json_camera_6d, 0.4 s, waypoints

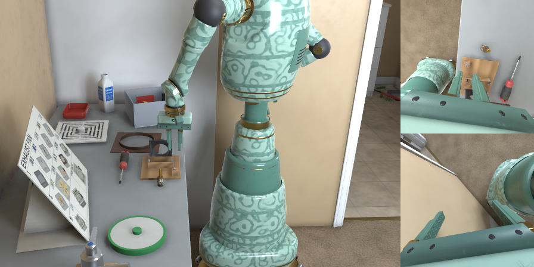R 346 -134 2206, 33 83 44, -42 55 -72, 110. L -87 44 1544, -3 91 42, -100 -4 1, 23. Base. Camera 1579, 2 -91 -41
{"right": {"position": [0.346, -0.134, 2.206], "rotation": [0.845, -0.055, -0.532, -0.420, 0.548, -0.723], "gripper": 0.110}, "left": {"position": [-0.087, 0.044, 1.544], "rotation": [-0.028, 0.420, -0.907, -0.999, -0.037, 0.014], "gripper": 0.023}, "base": [0.000, 0.000, 0.000]}

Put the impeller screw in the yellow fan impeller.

{"right": {"position": [0.346, -0.134, 2.205], "rotation": [0.845, -0.055, -0.532, -0.420, 0.549, -0.723], "gripper": 0.110}, "left": {"position": [-0.087, 0.089, 1.564], "rotation": [-0.032, 0.421, -0.906, -0.999, -0.033, 0.020], "gripper": 0.023}, "base": [0.000, 0.000, 0.000]}
